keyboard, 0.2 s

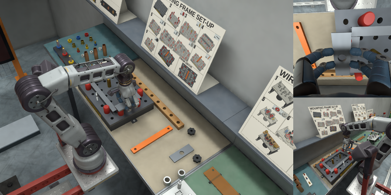R -91 1050 931, 2 100 -1, -57 2 82, 34, tips 18 -25 130, 18 25 129, -18 25 129, -18 -25 130. Base. Camera 1161, 0 73 68, 100 0 0

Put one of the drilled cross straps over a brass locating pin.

> a20 r8 w41 x14
